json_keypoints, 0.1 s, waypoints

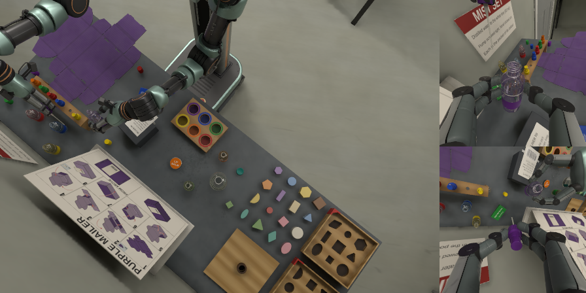R 681 -18 357, 10 40 -91, -25 90 37, 12, tips 0 -14 144, 12 15 146, -12 16 146. L 605 81 255, 52 -65 -55, -85 -44 -29, 30, tips 0 24 144, 12 -24 146, -12 -24 146. Base. Camera 560 584 1303, -13 -10 -99, -62 78 0
{"right": {"points": [668.7, -66.2, 466.0, 685.3, -32.3, 350.9, 677.2, -3.6, 362.7], "thumb": [0.0, -13.8, 144.3], "index": [11.5, 14.9, 146.2], "middle": [-11.5, 15.8, 146.5]}, "left": {"points": [542.5, 158.8, 321.0, 584.0, 69.9, 247.4, 626.8, 92.0, 262.1], "thumb": [0.0, 23.5, 144.4], "index": [11.5, -23.7, 146.0], "middle": [-11.5, -24.1, 145.7]}, "base": [0.0, 0.0, 0.000]}

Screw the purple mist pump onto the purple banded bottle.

{"right": {"points": [668.9, -76.5, 465.2, 684.0, -36.4, 352.7, 678.9, -18.3, 360.3], "thumb": [0.0, 13.7, 128.5], "index": [11.5, -7.9, 135.7], "middle": [-11.5, -10.1, 133.6]}, "left": {"points": [542.4, 149.8, 322.4, 590.2, 64.7, 250.4, 620.5, 80.3, 260.9], "thumb": [0.0, -5.5, 131.4], "index": [11.5, 0.5, 136.7], "middle": [-11.5, -1.1, 137.3]}, "base": [-0.4, -46.3, 0.001]}
